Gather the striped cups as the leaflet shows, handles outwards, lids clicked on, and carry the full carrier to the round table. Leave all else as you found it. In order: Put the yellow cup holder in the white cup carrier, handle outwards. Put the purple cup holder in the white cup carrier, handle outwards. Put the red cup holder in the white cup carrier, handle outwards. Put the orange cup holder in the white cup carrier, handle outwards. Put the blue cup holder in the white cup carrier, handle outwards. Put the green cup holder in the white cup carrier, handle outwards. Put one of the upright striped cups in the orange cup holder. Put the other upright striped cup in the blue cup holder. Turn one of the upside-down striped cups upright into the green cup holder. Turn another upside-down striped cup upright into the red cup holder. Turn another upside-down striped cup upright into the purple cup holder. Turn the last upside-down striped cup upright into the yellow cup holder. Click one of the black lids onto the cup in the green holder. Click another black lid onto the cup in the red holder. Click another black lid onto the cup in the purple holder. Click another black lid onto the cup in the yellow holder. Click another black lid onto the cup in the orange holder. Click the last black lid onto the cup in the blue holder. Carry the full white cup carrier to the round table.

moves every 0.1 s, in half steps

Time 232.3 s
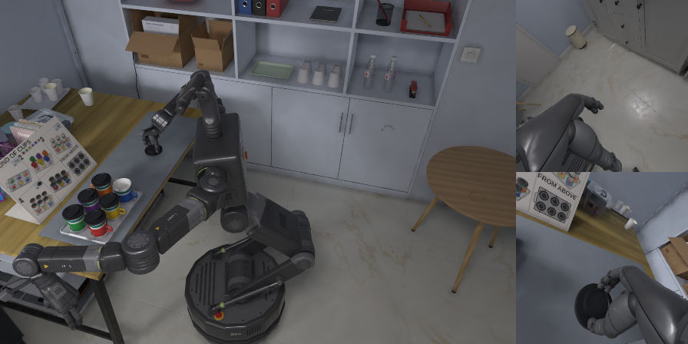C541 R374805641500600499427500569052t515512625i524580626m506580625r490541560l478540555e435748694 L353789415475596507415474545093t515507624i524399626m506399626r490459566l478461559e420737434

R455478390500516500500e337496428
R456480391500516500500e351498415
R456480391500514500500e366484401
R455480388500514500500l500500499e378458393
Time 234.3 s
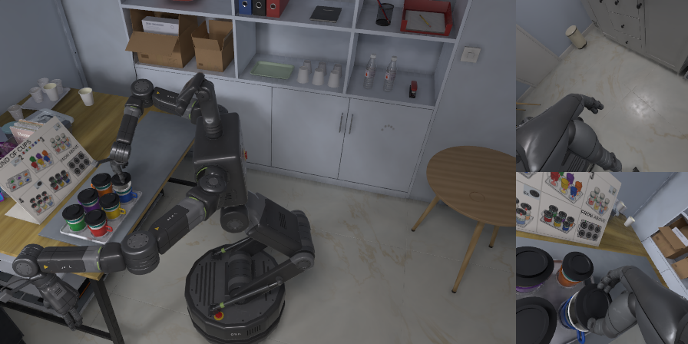C541 R351801585500600500446500584052t515512625i524580626m507580625r490541560l478540554e381729638 L353789415475596507415474545093t515507624i524399626m506399626r490459566l478461559e420736434

R498522488
R501520498
R501520503
R501520503
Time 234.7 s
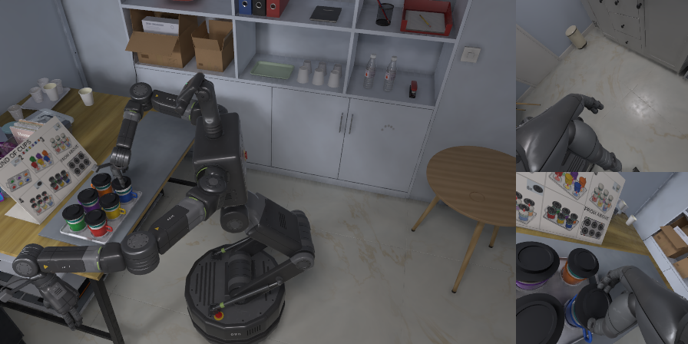C541 R351805584500600500446500584052t515512625i524580626m507580625r490541560l478540554e380732636 L353789415475596507415474545093t515507624i524399626m506399626r490459566l478461559e420736434

R504520502
R504520502
R504526502
R504528502t501508499m500496500r499501499
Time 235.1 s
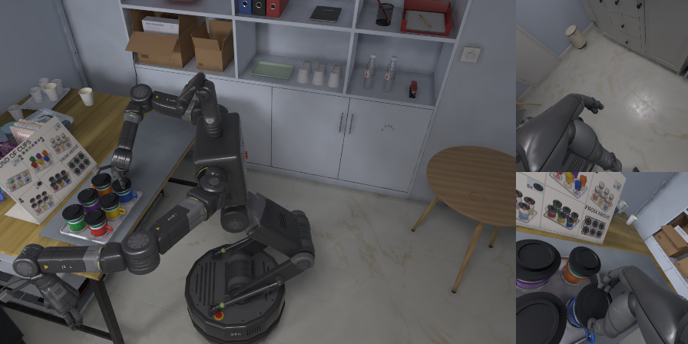C541 R351807584498600500446499584052t514512625i523579626m507580625r490541560l478540554e379733635 L353789415475596507415474545093t515507624i524399626m506399626r490459566l478461559e420736434

R503524503t501509499m500495500
R503512503t501510499i500496500r500501498l500501499
R503496503
R504484502t501509500l501501499e502486501
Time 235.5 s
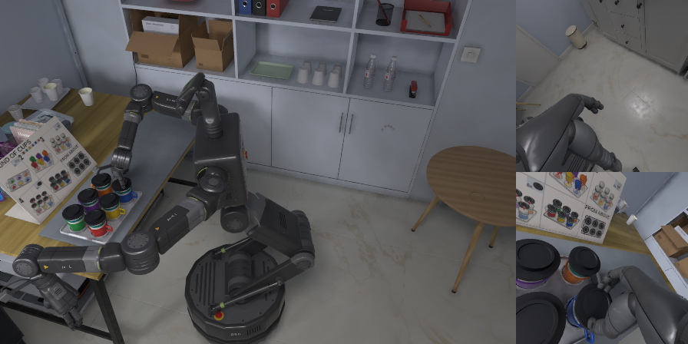C541 R351807584499600500446500584052t515512624i524580626m507580625r490542558l478541553e379734636 L353789415475596507415474545093t515507624i524399626m506399626r490459566l478461559e420736434

R502474501t500507500i500497500e503480499
R504476502t500505500i499498500m500496500
Rt500505500r500499501l500499501
Rt500504499i499499499m500497499r500499503l500499502
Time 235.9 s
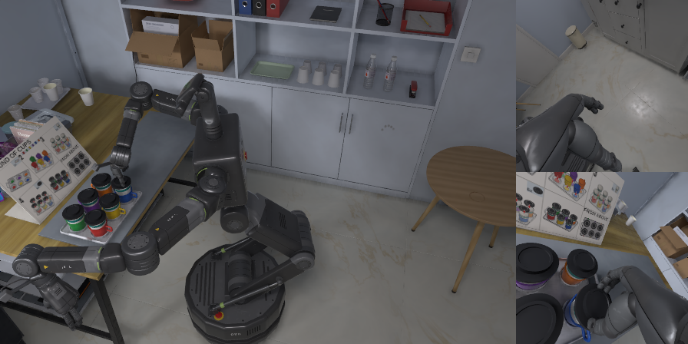C541 R351803584500600500446500584053t515512625i524580626m507580626r490542558l479541553e380731636 L353789415475596507415474545093t515507624i524399626m506399626r490459566l478461559e420737434

Rl500499503
Rt500505500r500499503
Rt500507500i500498500r500500501
Rt500509500i500497500m500496499r500500499l500500499
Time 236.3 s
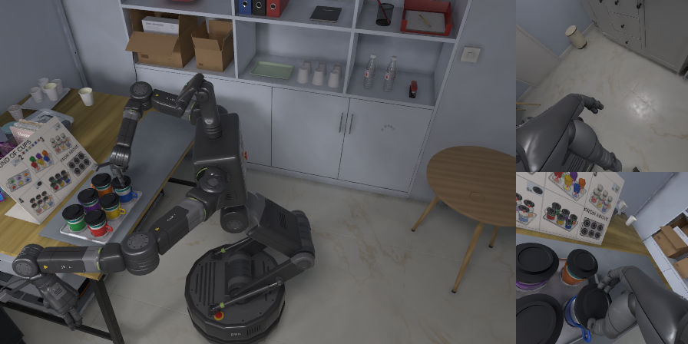C541 R351803584500600500446500584053t515512624i524580625m507580625r490541561l478540555e380731636 L353789415475596507415474545093t515507624i524399626m506399626r490459566l478461559e420737434

R503498503t500510499i500496500m500495499r500501498l500501498
R505498504t500509499r500500497
Rt500508499r499501498l500501498
Rt500507500i499497500
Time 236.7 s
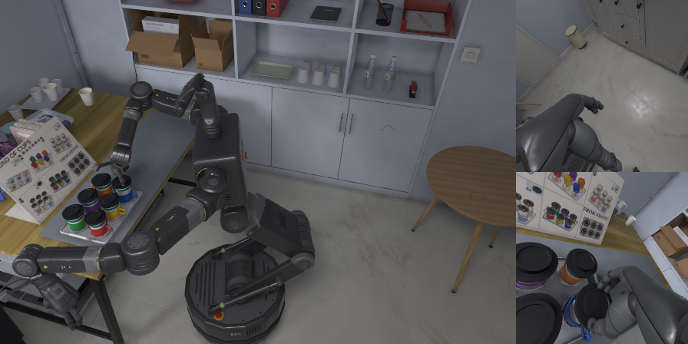C541 R352803584500600500446500584052t515512624i524580625m506580625r490542558l478541553e380731636 L353789415475596507415474545093t515507624i524399626m506399626r490459566l478461559e420737434

Rt500506500i499498500m500496500l501500500
Rt500505500r500500501l501499501
R502502501t500503500i500499500m500498500 L499498508500502500500t500497500i500504500m500504500
R502512501t500501500i500499500m500500499r500500499l499500500 L493498523500510500500t500491500i500510500
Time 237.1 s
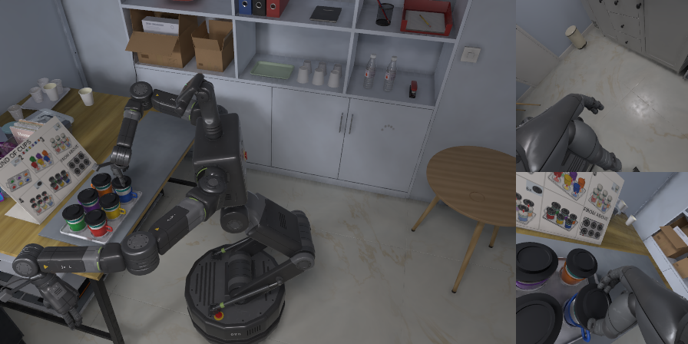C541 R352803584500600500446500584053t515512625i524580625m506580626r490542559l479541553e380731636 L353789415475596507415474545091t515506625i524401626m506400626r490459566l478461559e420737434

R500520500t500499500i500501500m500501500r500500499 L484500543500520500500t500494500i500504500m500504500
Rt500499500i500502500m500502500l500501499 L474500567502532501500i500503500m500505500
R501496503t500498500i500503500m500502500 L466500588502542501500t500498500i500502500
R503476503t500497500i500503500m500503500 L461502601504550502500t500499500i500499500m500501500e475492518
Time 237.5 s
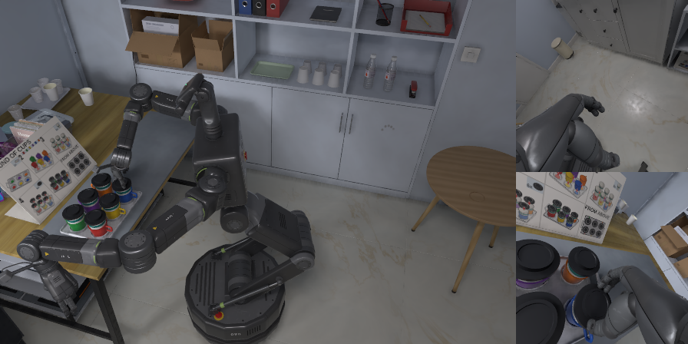C541 R351805584500600500446500584057t515510625i524582625m506582625r490542558l478541553e379732636 L347790430477596514428474565077t515499625i524408626m506407626r490459566l478461559e418737436

R500462515496506498500t500493500i500507500m500507500r500500502l500500502 L458502606504552502500t500487500i499505500m500505499r500500499l501500499
R497458538489522495500t500493500i500509500m500509500r500500503 L456502612504554502500t500499500i500501500m500502500r500501500l501500500
R497464566484536491500r500500504l501498503 L456502612504554502500t500490500i500505500m500506500r500500499l500500499
R493472584480544492500i500503500r500500503l501499503e534496581 L455504613504554500500t500505499i500499499m500499500r500500501l500500501
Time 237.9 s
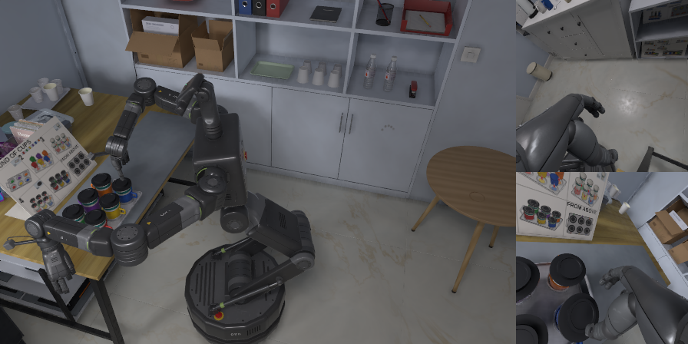C541 R351798593503600492461509592073t515503625i524591625m506591625r490542562l478540555e383730643 L337791452484596524458471586065t515491625i524411626m506411625r490460565l479461559e411736441

R493480590477548493500e539500583 L453504613504554500500
R495484591474550494500r500500502l500500502e542508580 L455504609504552500500
R496488587476548495500l500500502e546512577 L456502607504554500500i500499500
R497488581477546497500e545512569 L454502611503554499500
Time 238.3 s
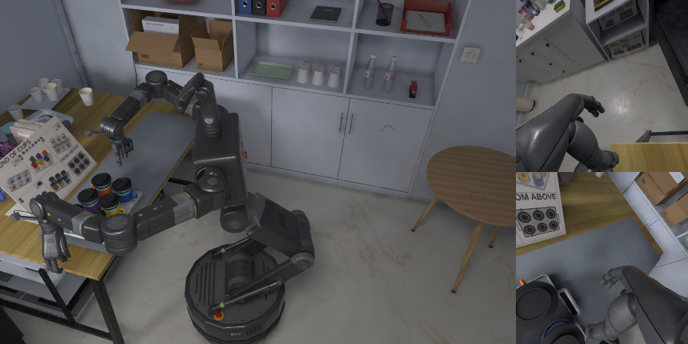C541 R349795610501597474495526596074t515502625i524591626m506591625r490542564l478540558e391731661 L328792475496595531492469595074t515497624i523409625m506409625r490460566l479461560e402736450

R498490566483538499500r500499501l500500501e539510553 L454502611503554499500
R499492549487528499500e530510538 L454506611503554499500
R500494530491516501500r500499501l501499501e521502524 L456502605503550499500
Rr500499501e509502510 L460504596503546499500
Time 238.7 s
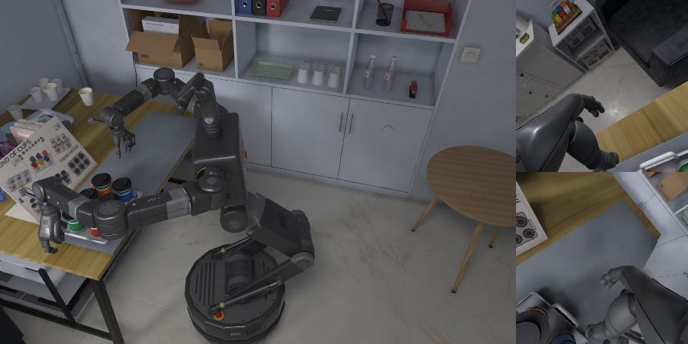C541 R349794619496594466512535593074t515502625i524591626m506591625r490541565l479539559e398732669 L319793497509595531526467591074t515497624i523409625m506409625r490460566l479461560e392736464

R503498503500502500500 L467502579503540499500
L476500557502530501500
L485500535502518501500
L495500517
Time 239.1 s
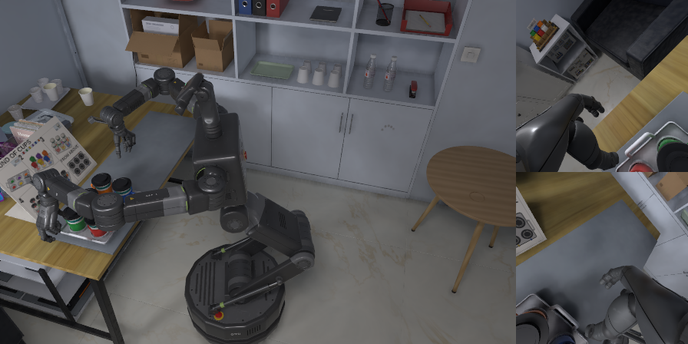C541 R349794619496594466512534593074t515502625i524591626m506591625r490540566l479539560e398733670 L315794508516594530542466584074t515497624i523409625m506409625r490460566l479461560e387737474

hold
hold
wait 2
R501498498
R502496496 L502498494
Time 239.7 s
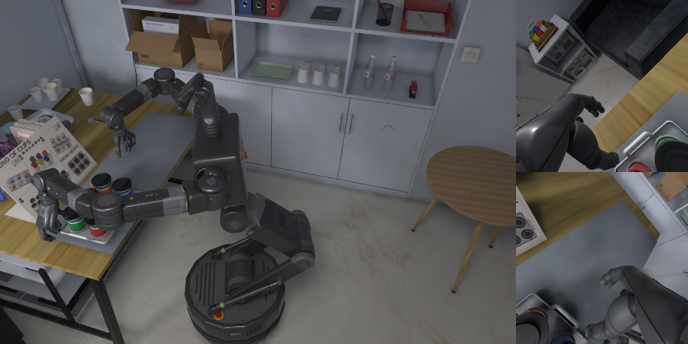C541 R349794619496594466512534593074t515502625i524591626m506591625r490540566l479539560e398732670 L314794508515594530542466584074t515497624i523409625m506409625r490460566l479461560e387738475

R502496496
hold
R501498498
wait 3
Lt500503501i500496501m500498501r500501503
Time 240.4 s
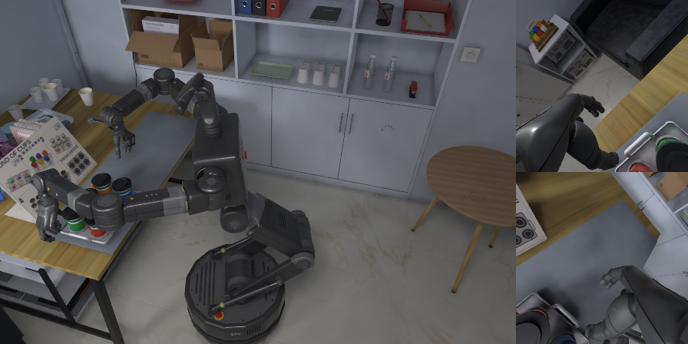C541 R348794618496594466512534593074t515502625i524591626m506591625r490540566l479539560e398732669 L314794508515594530542466584074t515497624i523409625m506409625r490460566l479461560e387738474

Lt500508501i499491501m499494501r500502518l501503510
Lt500512499i498491500m498489500r497481546l500495533
Lt500511498i498491498m498488499r496443551l496466547
Lr497439533l491437531
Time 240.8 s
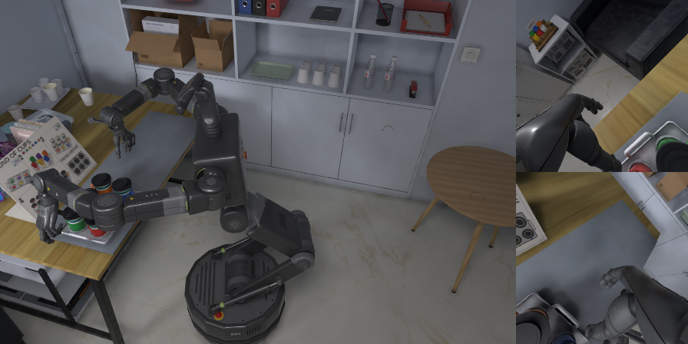C541 R348794618496594466512534593074t515502625i524591626m506591625r490540566l479539560e398732669 L314794508515594530542466584096t515509624i522398625m505398625r487440615l478454596e387738474

Lr500455507l493445508
Lr501481498l498472494
Lr501492498l500489495
hold
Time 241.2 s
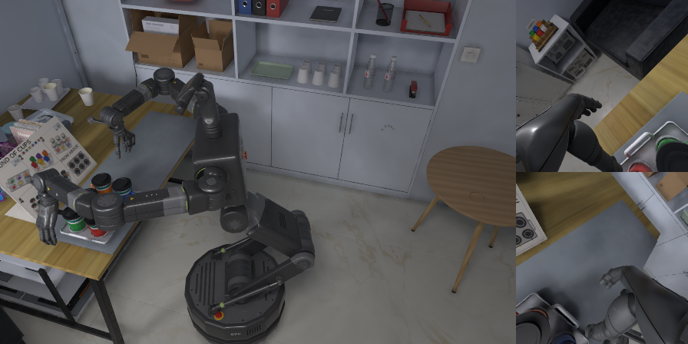C541 R348794618496594466512534593074t515502625i524591626m506591625r490540566l479539560e398732669 L314794508515594530542466584096t515513623i521394624m504394625r487394622l472399604e387738474

Rt500497500i499503500m500502500r500499503
Rt500493500i499508500m499506500r500499520l501498510
Rt501489499i498512499m498511500r497521547l500505533
Rt501489499i498507500m498512500r497554551l495534547
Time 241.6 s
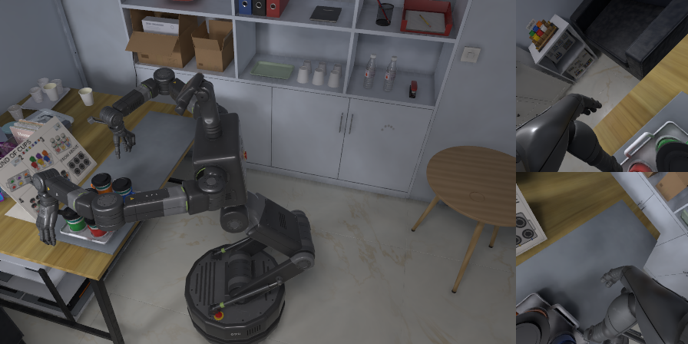C541 R348794618496594466512534593089t515495624i523600625m505598626r490540591l479536574e398732669 L314794508515594530542466584096t515513623i521394624m504394625r488393622l472396602e387738474

Ri498506499r497564531l493563531
Rt500497499m499504500r500544507l494551510
Rr501517498l498527495
Rr501506499l499510495
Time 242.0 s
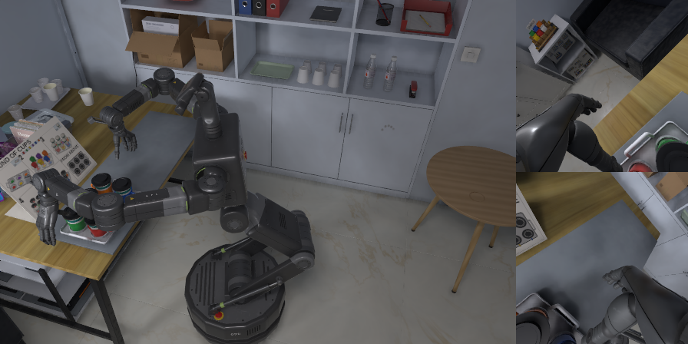C541 R348794618496594466512534593096t515488623i521605625m504606626r487603622l473597606e398732669 L314794508515594530542466584096t515513623i521394624m504394625r488393622l472396602e387738474

R503498499t500507502i500497501m500498500r500500499l500498501 Lt500493502i500502501m500503501r500502500l500501501
R502504496495502502500t500513502i500492501m500492500r500493500l500491504 L504504502507500499500t500488501i500507501m500509500r500508500l501505503
R500512494487504505500t500516501i500488501m500489500r500489500l500489504 L503512503514496497500t500485501i500512501m500512500r500512500l501509504e502506496
R499522491477508508500m500489500r500488500l500489502 L504522506522492494500t500488500i500510500m500512500r500512500l501509504
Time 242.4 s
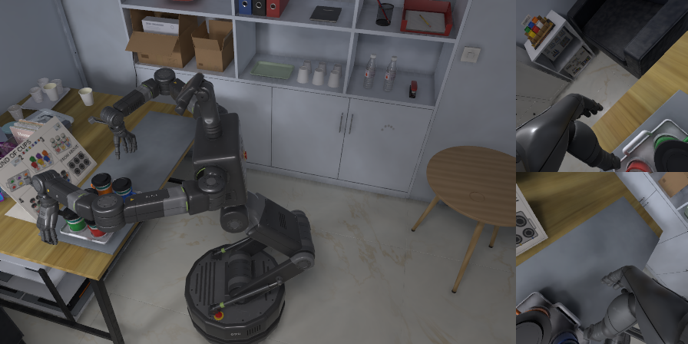C541 R348795618494592462513538592081t515500625i520595627m504599626r488598622l473590609e399734671 L315795509516592535541462583083t515501625i521403627m504403625r488401622l472401605e387738474

R499530491468510510500t500509499i501496498m500489500r500489500l500489500 L505530509530490491500t500489500i500506499m500512500r500512500l500507503
R498538488462512513500t500511500i501494499m500488500r500489500l500489500 L506540511537490489500t500488500i500507499m500512500r500512500l500507503
R496540488460512514500t500513500i500491500m500488500r500488500l500489500 L504542510541488489500t500488500i500510500m500512500r500512500l500511502
R497540486462512514500t500512500i500489500m500488500r500488500l500495500 L506540511541488491500t500489500i500511500m500512500r500512500l500515501
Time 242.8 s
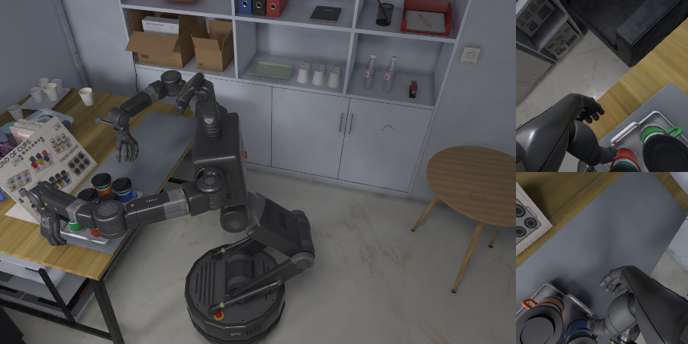C541 R347802615484580442515560578056t515514624i521586626m504584626r488583622l473575609e405740678 L315802512519580557532441574055t515486625i521414626m504418625r488417622l473412609e388745471

R499536487466510514500t500510500i500489500m500488500r500488500l500496500 L507536509538488492500t500491500i500511500m500512500r500512500l500511500
R500526489473508513500t500508500i500489500m500488500r500489500l500497500 L505528509528492494500t500491500i500512500m500511500r500511500l500510500
R500516494481506509500t500502500i500489500m500494500r500494500l500497500 L505520504519494497500t500498500i500512500m500505500r500505500l500504500
R500508496t500503500i500494500m500495500r500497500 L503508503512498498500t500497500i500506500m500503500r500504500l500504500
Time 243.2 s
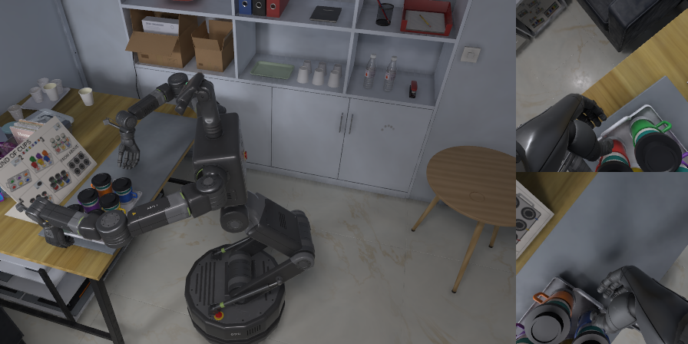C541 R346808612474565429514575564031t515524624i521572626m504570626r488569622l473571609e412746683 L316808514518566573525425562031t515476625i521429626m504432625r488430622l472427610e389753469

Rt500502499i500498499m500498499r500499500 Lt500498499i500502499l500504500
R501498498500500500500t501512497i500495498m500495498 Lt501489497i500504498m500504499
Rt500501500i500498500m500499500 Lt500499500i500501500m500501500
Rt500506499i500495500m500498500 Lt500494499i500504500m500502500
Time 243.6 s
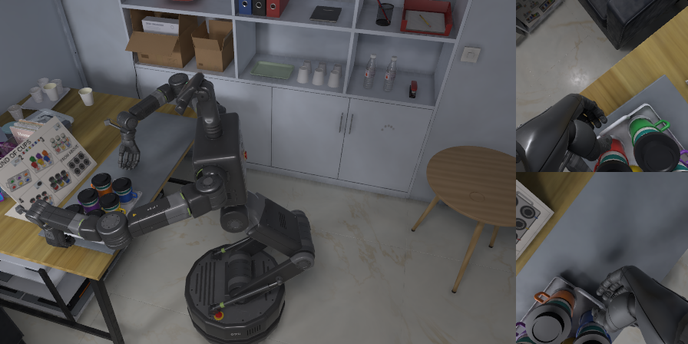C541 R346809612473564428514576563020t516531623i521567624m504566624r488568622l473570609e412746683 L316809515518564575524423560021t515470623i521434624m504434625r488432622l472430610e389753469

R503504499t501511497i500492499m500497500 L502504501t501489497i500507499m500503499
R501516498t500496501i500501500m500501500 L502518501t500503501i500499500m500499500
R500530496t499492502 L503532503i500496501
R499538493 L504538506
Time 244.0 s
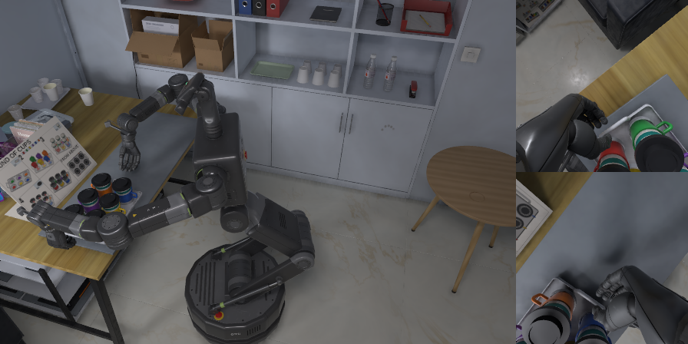C541 R346811612473564428514576563017t516533623i521564625m504565625r488568622l473570609e411747682 L316811515518564574524424560018t516468623i521436625m504435625r488432622l472430610e389755469

R496538488 L504538510
R494536484e480508485 L505536515
R494532478 L507534520
R494530474 L509532525
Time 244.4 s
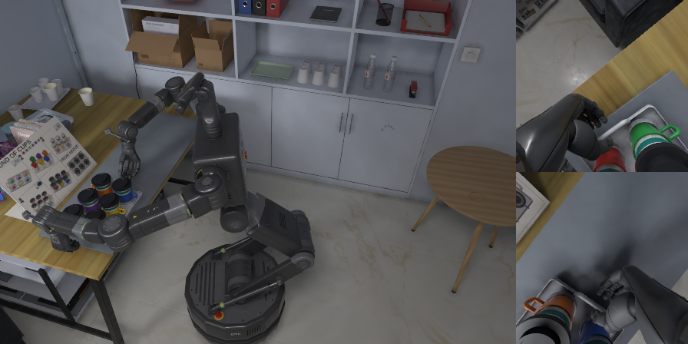C541 R344820609473564428514576563025t515527624i521567625m504567625r488568622l473570609e408749680 L317820518518564575524424560026t515474624i521433625m504433625r488432622l472430610e389759471

R493528471 L510528528e497508512
R493524475 L507524525
R494516482 L506514518
R499506491
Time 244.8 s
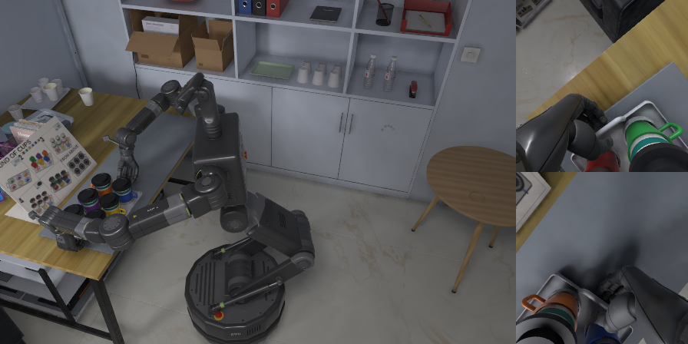C541 R342825604473564428514576563025t515527624i521567625m504567625r488568622l473570609e404752676 L318825523518564574524424560026t515474624i521433625m504433625r488432622l472430610e389761473

L504500502
hold
hold
Rt500503500i500499500m500498500r500497500l500498500 Lt500497500i500503500m500502500r500502500l500502500
Rt500505500i500496500m500496500r500495500l500495500 Lt500494500i500505500m500505500r500505500l500505500
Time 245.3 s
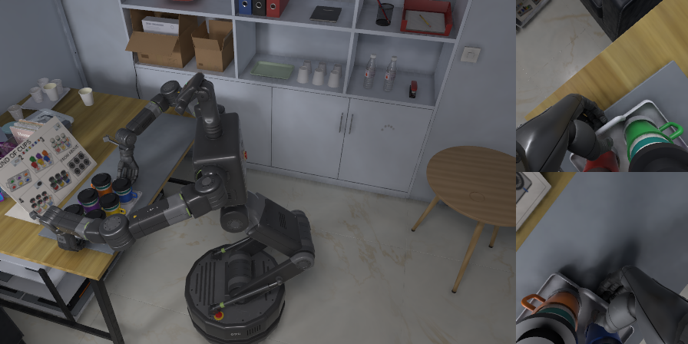C541 R342825604473564428514576563024t515527624i521567625m504566625r488568622l472570609e403752676 L318826523518564574524424560025t515473624i521433626m504434625r488433622l472431610e389761473

Rt500505500m500496500r500495500l500495500 Li500506500r500505500l500506500
Rt500505500i500496500m500496500r500494500l500495500 Lt500495500i500506500m500505500r500505500l500506500
Rt500504500i500496500m500496500r500494500l500495500 Lt500496500i500506500m500505500r500505500l500506500
Rt500504500i500496500m500496500r500494500l500495500 Lt500496500i500506500m500505500r500505500l500506500
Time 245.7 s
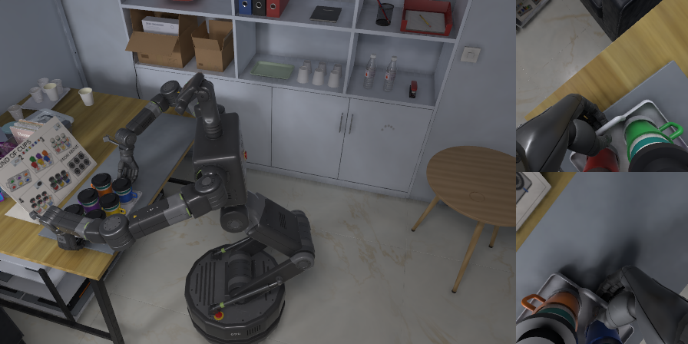C541 R342825604473564428514576563013t515533624i521561625m504561625r488560622l472563609e403752676 L318826523518564574524424560011t515466625i521441626m504440625r488439622l472439610e389761473

Rt500504500i500496500m500495500r500494500l500494500 Lt500495500i500506500m500505500r500505500l500506500
Rt500504500i500496500m500495500r500494500l500494500 Lt500495500i500506500m500505500r500505500l500506500
Rt500504500i500496500m500495500r500495500l500494500 Lt500495500i500505500m500505500r500505500
Rt500505500i500496500m500495500l500495500 Lt500499499i500503499m500502500r500505500l501503499
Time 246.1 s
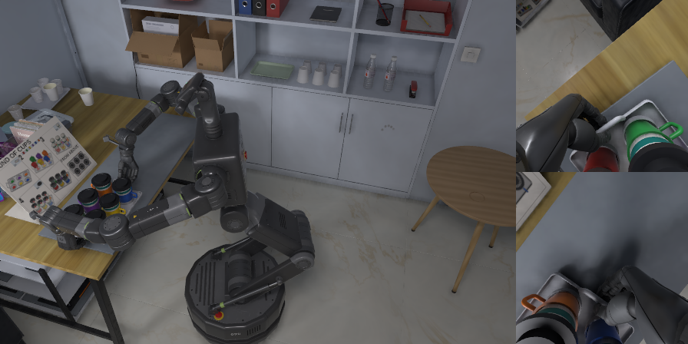C541 R342825604473564428514576563003t515537625i521556625m504555625r487553622l472556609e403752676 L318826523518564574524424560001t515462625i521446627m504447625r488446622l472446610e389761473

Rt500499500i500495500m500495500r500499499 Lt501486494i499509496m500502498r500506500l501504499
Rt500499499i500495500 Lt503472486i498517492m500505496
Rt501515495i499494498m500498499r500497499l501498499 Lt505462479i498521489m500508495l501502499
Rt503531487i499488494m501495497r501497499l501498499 Lt505464480l502503499
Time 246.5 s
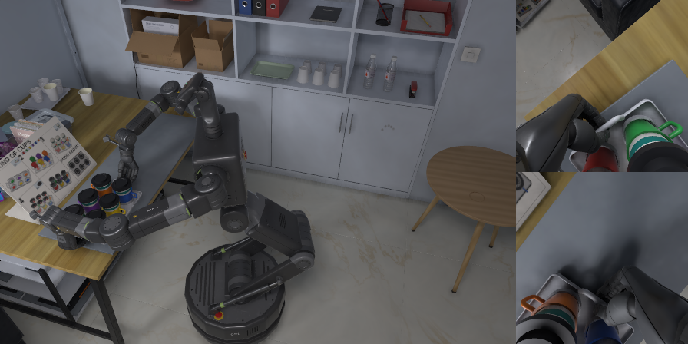C541 R342826604473564428514576563000t515537624i521553626m504551625r487553622l472552609e403752676 L318826524519564574525424560000t515459623i519449625m504450622r488451622l472447609e388761473

Rt505542477i498481489m501492494r501495498l501498499 L502494496m501504498r501506497
R502484501t505539478m501492495r501494497 L502482496r501507497
R503466503t505537479l501497499 L502466494500496500500t505466481r501506497
R502448501499500502500 L508448490499494502500m500504498r501504498
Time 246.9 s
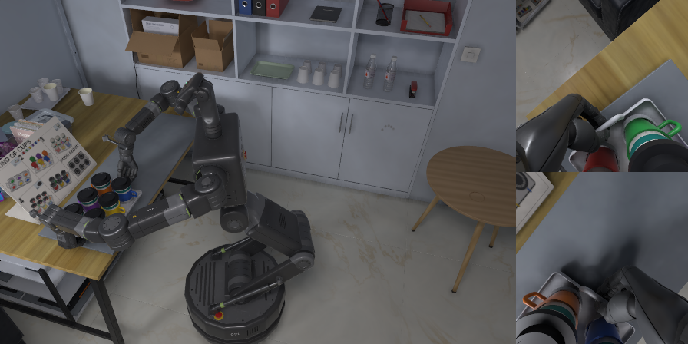C541 R342824603474564428514576563000t516542624i522553625m505550624r488551621l472553609e403751676 L318824524519564574525424560000t515458623i520449625m505451622r488453622l472447609e389760473

R504442500499496502500 L517440485499492502500
R504448495499492502500 L530448480501488503500
R505462493501490503500 L539462475501486503500
R504476491501490503500 L546476472501484503500
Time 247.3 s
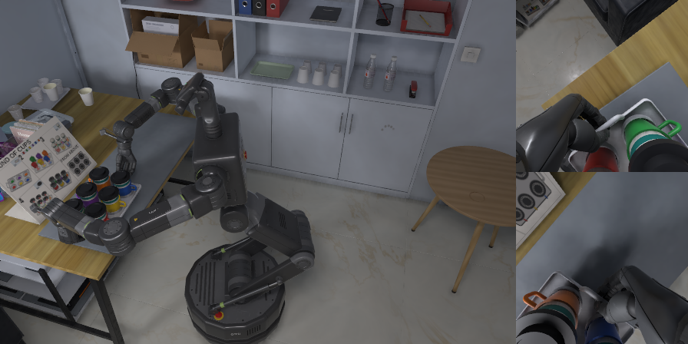C541 R343814602477564426509577564000t516542624i522553625m505550624r488551621l473553609e404748677 L323814522514565575523424561000t516459623i521449625m505451622r488453622l472448609e393756463

R504482491501488503500 L546482473501482503500
R504486491501488503500e495490496 L547486474501482503500e538488444
R504490491501488503500 L547488474501484503500e536488450
R504492491500488504500 L547488476501484503500e537490453
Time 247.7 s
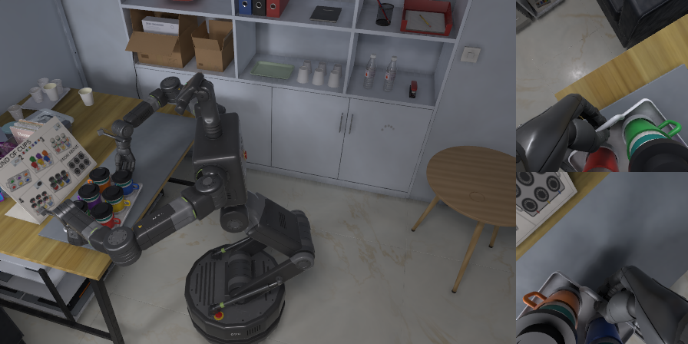C541 R344812600484564425501576565000t516542624i522553625m505550624r488551621l473553609e403747676 L332812518505565576518424563000t516458623i521449625m505451622r488453622l472448609e400754452

R504492491498488504500 L549492477501484503500
R505490489498488504500 L549492477501482503500
R505490489501490503500 L549492477501482503500
R505492489501490503500 L549492477501484503500
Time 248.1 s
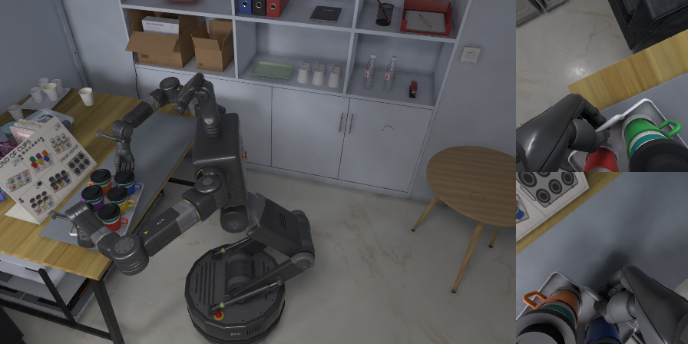C541 R345811597489563423494576564000t516542624i522553625m505550624r488551621l473553609e402747675 L340812515497564577514424564000t516459623i521449625m505451622r488453622l472448609e408753443

R503492488500488504500 L548492479501484503500
R502492490498490504500 L540492482499486502500
R502492494499494502500t503536479i497480490l502497499 L530494486500488500500
R501494498 L517494490
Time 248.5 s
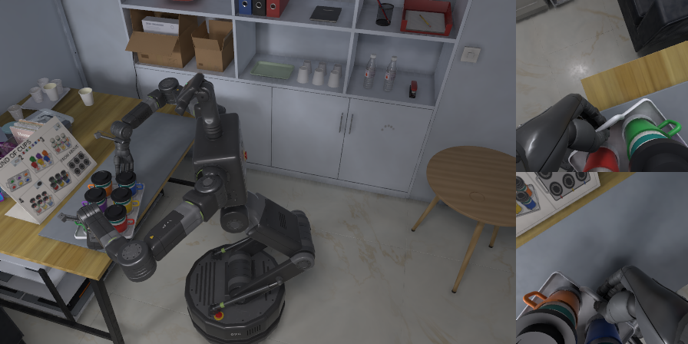C541 R345811594495563423487576563000t516542624i522553625m505550624r488551621l473553609e401747674 L348811512489564576510425565000t516458623i521449625m505451622r488453622l472448609e414753438

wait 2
L502496496
hold
B500500499
B499498494
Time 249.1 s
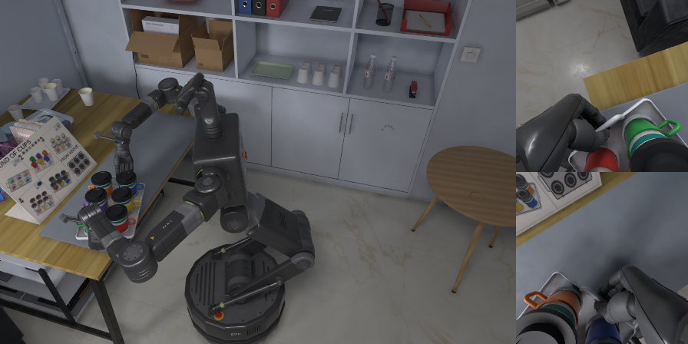C541 R346811594495563423486576563000t516542624i521553625m505550624r488551621l473553609e401747674 L350811511489564576508424565000t516458623i521449625m505451622r488453621l472448609e415753438

B497495487
B494493479
B492490472
Lt504467482r501504498l500504499 B490488465
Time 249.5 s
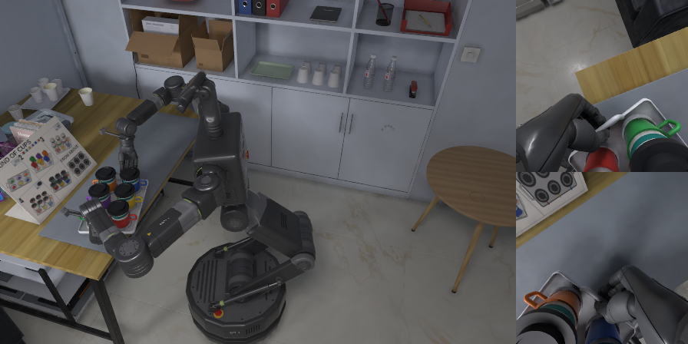C541 R349811603491563423490576564000t516542624i521553625m505550624r488551621l473553609e409747680 L349811520493564577512424564000t516458623i521449625m505451622r488453621l472448609e410753443

B489485459
Rt504535480m499494497r501496498 B487484452
B485481445
Ll502504499 B483479439
